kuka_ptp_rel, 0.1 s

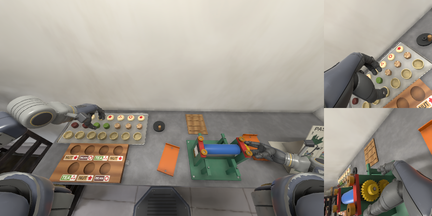R joints 99 55 -83 46 123 -97 2, 326 -454 965, 0 100 -5, 83 -3 -56, 96, tips 15 -10 124, 24 104 125, 6 103 125, -10 41 64, -22 40 58. L joints 94 97 -88 124 82 -53 25, 402 304 1102, 0 0 -100, -98 18 0, 40, tips 15 -19 125, 24 -75 126, 6 -75 125, -10 -40 66, -21 -39 60. Torso joints 669. Base. Head 0 48. Camera 111 -1 1528, 67 0 -74, 0 -100 0

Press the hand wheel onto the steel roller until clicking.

R: SET_ring({ring_x 0.0, ring_y 0.1, ring_z 1.5})
R: SET_little({little_x 0.8, little_y -1.0, little_z 1.2})
